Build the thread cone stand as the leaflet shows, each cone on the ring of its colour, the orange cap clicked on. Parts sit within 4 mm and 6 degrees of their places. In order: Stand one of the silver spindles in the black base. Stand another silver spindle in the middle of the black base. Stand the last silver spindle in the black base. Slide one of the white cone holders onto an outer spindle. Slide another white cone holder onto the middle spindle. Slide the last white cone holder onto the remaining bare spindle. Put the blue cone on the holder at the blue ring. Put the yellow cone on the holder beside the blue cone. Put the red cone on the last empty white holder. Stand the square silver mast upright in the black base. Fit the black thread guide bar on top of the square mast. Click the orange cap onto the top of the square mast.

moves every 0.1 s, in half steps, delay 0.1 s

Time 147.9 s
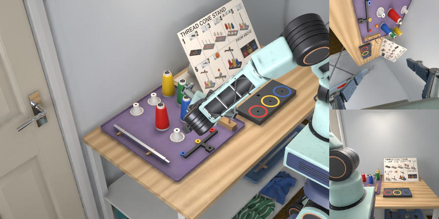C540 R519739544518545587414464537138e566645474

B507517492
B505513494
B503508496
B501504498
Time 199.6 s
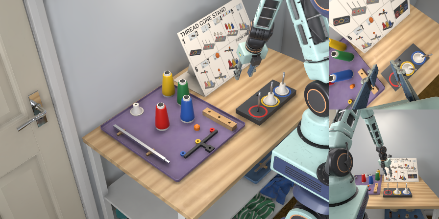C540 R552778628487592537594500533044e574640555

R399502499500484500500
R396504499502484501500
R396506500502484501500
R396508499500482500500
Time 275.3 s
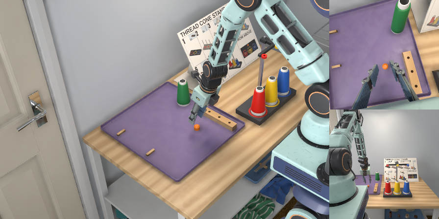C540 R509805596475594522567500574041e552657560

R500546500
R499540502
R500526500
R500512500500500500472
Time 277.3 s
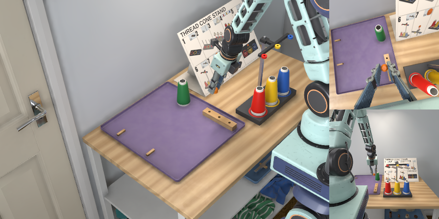C540 R532772609475594522568500573023e578636549

R561428538e546472467
R565430541e545478469
R567430540
R569434539
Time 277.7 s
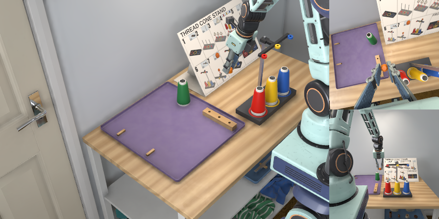C540 R546756618476594523568500573023e588630542

R569434542500502500500
R572434544
R571438543
R574440545
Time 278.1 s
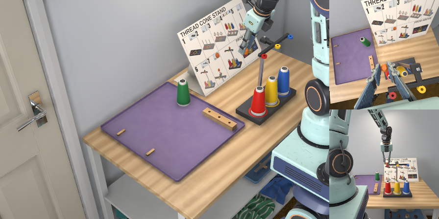C540 R562741627476594523569500573023e595628538

R571446543
R564456538500502500500
R554474532
R531498519
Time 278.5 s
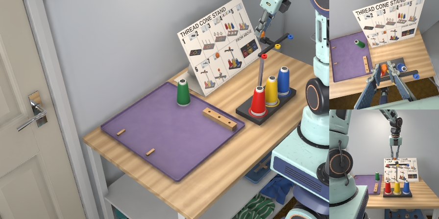C540 R576732635476594523569500572023e598628540

R514512508
R503512502
R500506500
hold
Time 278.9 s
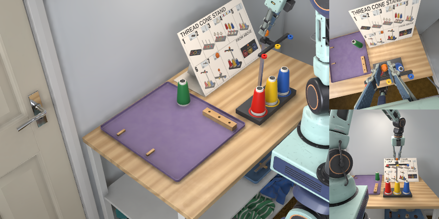C540 R578734637476594523569500572023e598629541

hold
hold
R500502500502500501500
R499506502505500504500
R497506500506500505500
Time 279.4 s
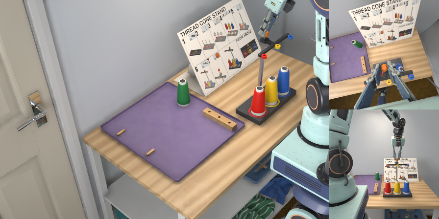C540 R578734637475594525569500572023e598629541

R500506500
R500508500
R500512500
R500512500
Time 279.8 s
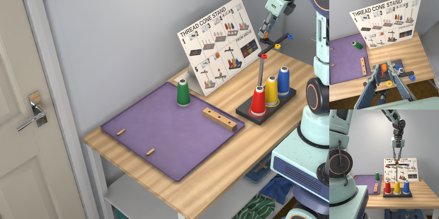C540 R578736637474593526569499572023e599629541

R500510500
R500510500
R500512500
hold
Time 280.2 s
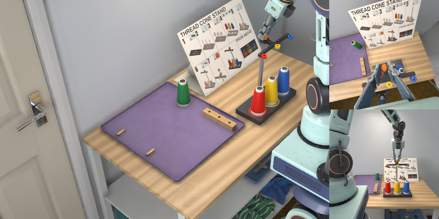C540 R578738637474593527569499572023e599629542

R500500500
hold
hold
hold
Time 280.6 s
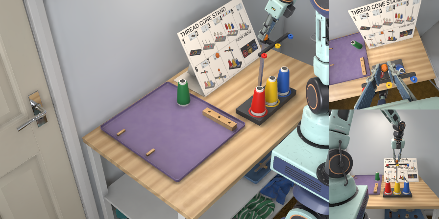C540 R578738637474593526569499572023e599629542

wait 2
R500496500
R500494500
hold
R501494498
hold
R500498500
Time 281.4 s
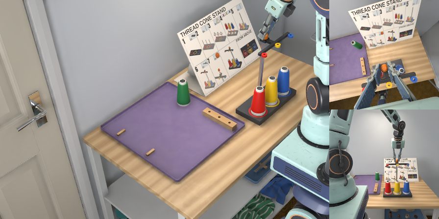C540 R578737637474593526569499572023e599629541

hold
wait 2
R498504499
R498506499
R500504500
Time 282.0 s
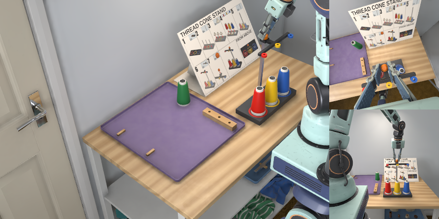C540 R577738637474593526569499572023e599629542

R500500500500500500525
hold
hold
hold
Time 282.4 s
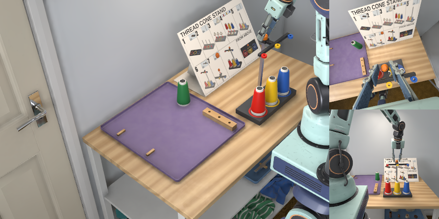C540 R577738637474593526569499572047e599629542

hold
hold
R500496500
R502484501
R503466500
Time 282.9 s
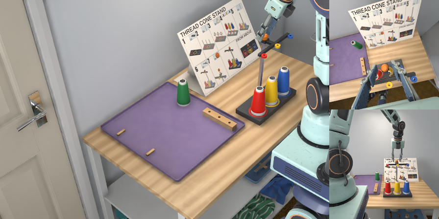C540 R578737637474593526569499572048e599629541

R510448490
R518440481
R533448468
R545464456
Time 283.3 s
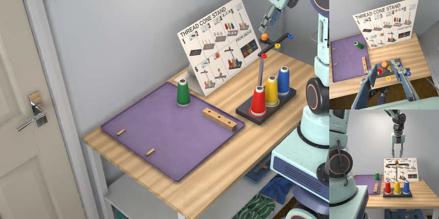C540 R582725633474593527569499572048e600626532

R542478459
R533484468
R522490479
R513494487
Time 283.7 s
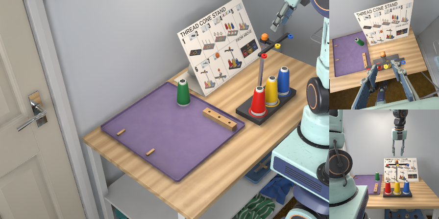C540 R589721625473593527569499572048e602625524

R505498494
R501500498
hold
hold
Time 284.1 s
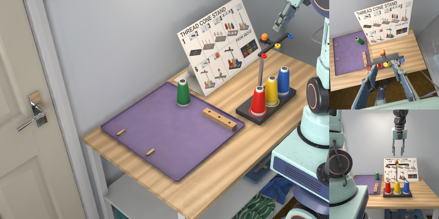C540 R590720625474593526569499572048e603625524

hold
hold
hold
hold
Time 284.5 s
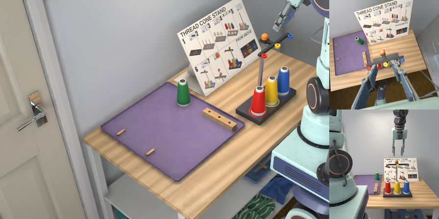C540 R590720625474593526569499572048e603625524

hold
hold
hold
hold
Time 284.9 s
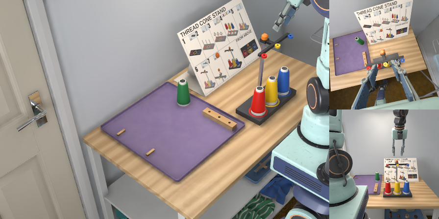C540 R590720625474593526569499572048e603625524

done
